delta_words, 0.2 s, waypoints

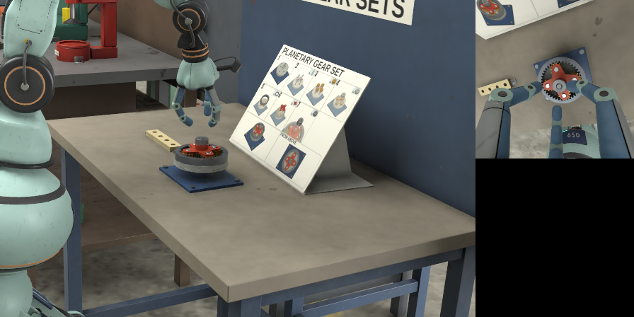R -58 471 1703, 12 97 21, -31 24 -92, 46, tips 0 -31 146, 28 13 146, -25 19 146. Base. Camera 619, 2 32 95, 100 -5 0

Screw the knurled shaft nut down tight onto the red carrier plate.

R up 13 tipaway 8 tipright 4 open 1t500499500i501501500m498498500 B500500500
